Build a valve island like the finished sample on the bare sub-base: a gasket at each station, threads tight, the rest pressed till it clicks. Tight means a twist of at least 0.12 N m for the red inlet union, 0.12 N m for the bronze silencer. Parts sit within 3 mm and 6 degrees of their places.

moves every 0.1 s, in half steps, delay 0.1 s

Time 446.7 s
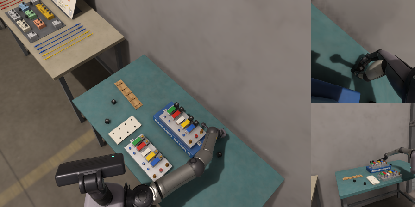C559 R614862404500600500590500543019t512522604i521553606m505553605r492534554e558790333

R496474499r500500498
R493446499r500500498
R482418499499498499500
R456392497500496500500r500500498
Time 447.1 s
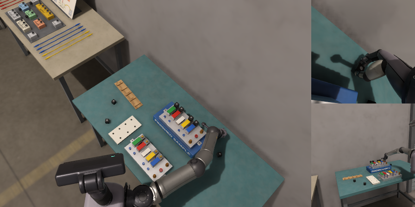C559 R614859404500600500590500543018t512523604i520553606m504553605r492534551e558788332

R428376495500494500500e527460426
R399370492500492500500m501485493r500501498e526470420
R381374491500492500500e522486430
R363392490500492500500
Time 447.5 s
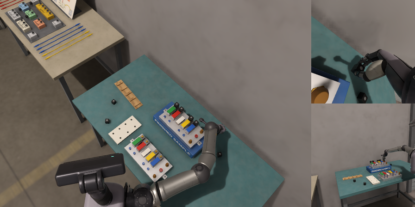C559 R604840404500600500589500545018t512523604i520553606m504553605r492534549e563781320

R348414491500490500500
R337444491500490500500r500501499
R330468490500488500500
R324486490500488500500
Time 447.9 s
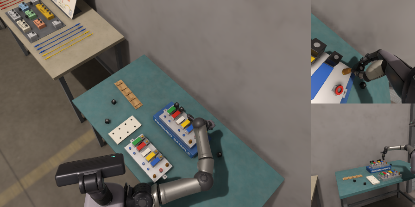C559 R582828403500600500587500550018t512523604i520553606m505553605r492535548e564781315

R321498487500488500500
R320506489500488500500
R319514487499488501500
R320518489499488501500
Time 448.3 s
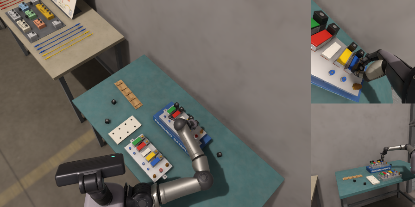C559 R555827402501600501584499555018t512523604i520553606m505553605r492536547e563777319

R321522487499488501500e462462574
R321522487499488501500e452462585
R321522487499488501500e440464595
R321524487499488501500e426462601
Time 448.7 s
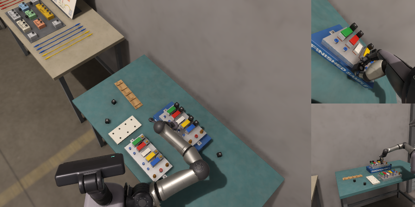C559 R532830401501600500581499559018t512523604i520553606m505553605r492536547e558772327

R327528487499488501500e416470602
R343538488499488501500e413482597
R364546489e417496587
R404550491500494500500
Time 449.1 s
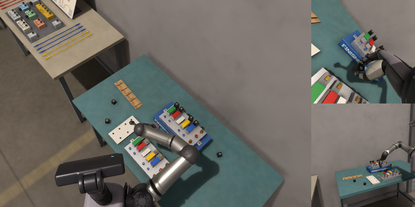C559 R506834399501600500577500564018t512523604i520553606m505553605r492536547e547767343

R439546494
R470532496
hold
hold
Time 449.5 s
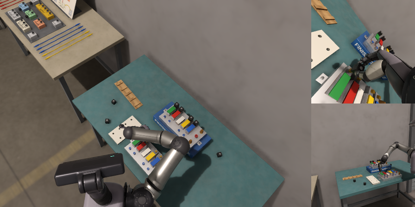C559 R494842399501600500575500566018t512523604i520553606m505553605r492536547e538768352

hold
hold
R497502500503502503500
R497504500504506504500
R497506500
